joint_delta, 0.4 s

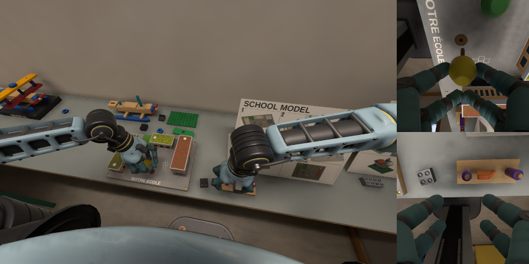R joints 100 31 -105 136 -91 77 13, 276 -60 133, 0 0 -100, 0 -100 0, 45, tips 18 -30 131, 19 31 131, -19 30 131, -19 -31 131. L joints 85 90 -103 141 -93 64 49, 307 223 100, 1 -31 -95, 100 0 1, 24, tips 19 20 131, 19 -20 131, -19 -6 127, -19 7 127. Torso joints 656. Base. Camera 125 14 588, 59 10 -80, 17 -98 0

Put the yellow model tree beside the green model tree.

R500500500500500500500499t500500500i500499499m500500500r500501499 L471493481490464466503485t500490497i500518494m500502499r500498499 B500500500
